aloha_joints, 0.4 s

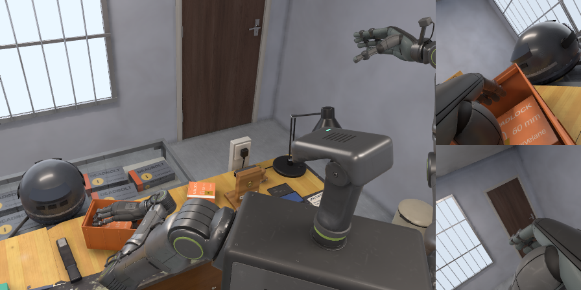R joints 81 24 95 58 -87 74, 700 -17 797, 4 91 -42, 99 3 16, 114, tips 18 -13 147, 25 124 148, 5 125 149, -15 125 145, -33 123 122. L joints 4 36 92 -26 -108 94, 430 717 60, -11 41 -91, 23 -88 -42, 114, tips 18 19 143, 25 -131 145, 5 -131 145, -15 -132 141, -33 -127 120. Torso joints 932. Camera -501 81 1195, 80 21 -57, 29 -96 5
[0.066, 0.628, 1.606, -0.458, -1.877, 1.633, 1.00, 0.018, 0.019, 0.143, 0.025, -0.131, 0.145, 0.005, -0.131, 0.145, -0.015, -0.132, 0.141, -0.033, -0.127, 0.120, 1.408, 0.422, 1.650, 1.015, -1.514, 1.295, 1.00, 0.018, -0.013, 0.147, 0.025, 0.124, 0.148, 0.005, 0.125, 0.149, -0.015, 0.125, 0.145, -0.033, 0.123, 0.122, 0.932]

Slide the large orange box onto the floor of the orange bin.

[0.069, 0.556, 1.546, -0.783, -1.838, 1.594, 1.00, 0.018, 0.020, 0.143, 0.025, -0.132, 0.144, 0.005, -0.132, 0.145, -0.015, -0.132, 0.141, -0.034, -0.130, 0.117, 1.408, 0.421, 1.651, 1.014, -1.514, 1.295, 1.00, 0.018, -0.013, 0.147, 0.025, 0.124, 0.148, 0.005, 0.125, 0.149, -0.015, 0.125, 0.145, -0.033, 0.123, 0.122, 0.932]
